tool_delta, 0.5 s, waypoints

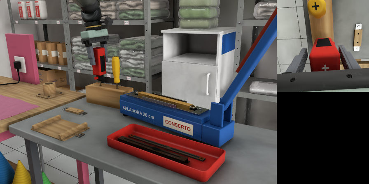R -163 195 1086, 10 99 -7, -55 0 -84, 65. Base. Camera 1169, -1 29 96, 100 3 0

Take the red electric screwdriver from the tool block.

R500499501500486500500 B500500500
